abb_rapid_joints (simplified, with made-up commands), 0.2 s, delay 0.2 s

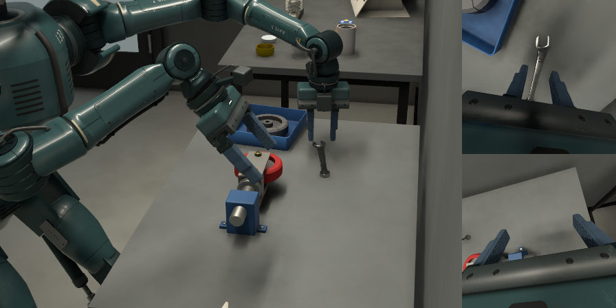R joints 88 23 -70 87 -122 82 47, 618 -60 216, 62 15 -77, 23 -97 -1, 110. L joints 101 47 -116 65 -75 78 130, 560 386 48, -1 0 -100, 91 42 -1, 38. Torso joints 258. Base. Camera 1096 -1073 804, -41 79 -46, 89 45 -3
T_ROB_R: MoveAbsJ [88.4,23.4,-70.1,87.1,-121.9,81.7,46.8], v10, fine, tool0;
T_ROB_R: g_MoveTo 109.9;
T_ROB_L: MoveAbsJ [101.4,46.8,-116.0,65.1,-75.1,77.9,129.7], v10, fine, tool0;
T_ROB_L: g_MoveTo 38.1;
Set_torso [257.9];
Set_base [0.0,0.0,0.0];

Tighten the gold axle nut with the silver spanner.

T_ROB_L: MoveAbsJ [98.9,40.0,-114.8,61.8,-74.7,76.4,133.9], v200, fine, tool0;
Set_base [0.1,0.0,0.0];
